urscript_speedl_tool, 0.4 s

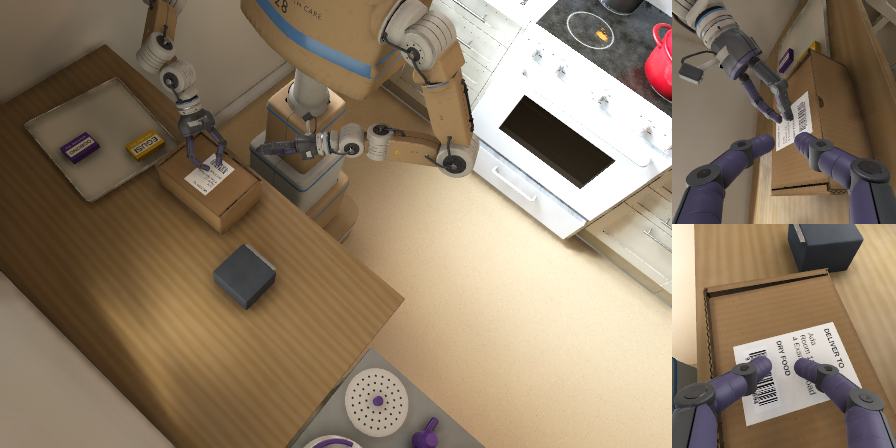R -143 1158 708, 35 76 -55, -82 -4 -58, 18, tips 0 -18 146, 0 16 146. L -9 1109 731, -94 33 -1, 30 87 40, 16, tips 0 17 146, 0 -15 147. Base. Camera 1286, 15 89 43, 99 -16 0

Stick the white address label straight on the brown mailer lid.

speedl(in_tool([-0.031, -0.007, 0.032, 0.00, 0.00, 0.00]), a=5) # right
rq_move(211) # right
set_thumb([0.000, 0.000, 0.000]) # right
set_index([0.000, 0.000, 0.000]) # right
speedl(in_tool([0.000, 0.000, 0.002, 0.00, 0.00, 0.00]), a=5) # left
rq_move(223) # left
set_thumb([0.000, 0.000, 0.000]) # left
set_index([0.000, 0.000, 0.000]) # left
set_base([0.000, 0.000, 0.000])
